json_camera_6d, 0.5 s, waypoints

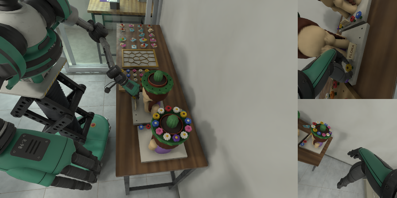R -171 137 333, -10 63 77, 99 11 4, 96, tips 15 -12 123, 21 106 124, 4 106 125, -13 107 122, -28 104 102. L -92 -14 995, 8 38 92, -86 -45 26, 15, tips 14 -25 124, 15 -67 125, 7 -45 63, -10 -42 56, -22 -42 50. Base. Camera 814, 10 -63 -77
{"right": {"position": [-0.171, 0.137, 0.333], "rotation": [0.058, -0.773, 0.632, 0.994, 0.106, 0.038], "gripper": 0.096, "thumb": [0.015, -0.012, 0.123], "index": [0.021, 0.106, 0.124], "middle": [0.004, 0.106, 0.125], "ring": [-0.013, 0.107, 0.122], "little": [-0.028, 0.104, 0.102]}, "left": {"position": [-0.092, -0.014, 0.995], "rotation": [-0.508, 0.812, -0.287, -0.858, -0.446, 0.256], "gripper": 0.015, "thumb": [0.014, -0.025, 0.124], "index": [0.015, -0.067, 0.125], "middle": [0.007, -0.045, 0.063], "ring": [-0.010, -0.042, 0.056], "little": [-0.022, -0.042, 0.050]}, "base": [0.000, 0.000, 0.000]}

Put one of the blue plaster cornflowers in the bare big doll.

{"right": {"position": [-0.171, 0.136, 0.333], "rotation": [0.058, -0.773, 0.632, 0.994, 0.106, 0.038], "gripper": 0.096, "thumb": [0.015, -0.012, 0.123], "index": [0.021, 0.106, 0.124], "middle": [0.004, 0.106, 0.125], "ring": [-0.013, 0.107, 0.122], "little": [-0.028, 0.104, 0.102]}, "left": {"position": [-0.118, -0.081, 0.987], "rotation": [-0.520, 0.764, -0.382, -0.854, -0.452, 0.258], "gripper": 0.022, "thumb": [0.015, -0.021, 0.124], "index": [0.015, -0.072, 0.125], "middle": [0.006, -0.044, 0.072], "ring": [-0.009, -0.040, 0.062], "little": [-0.022, -0.039, 0.056]}, "base": [0.000, 0.000, 0.000]}
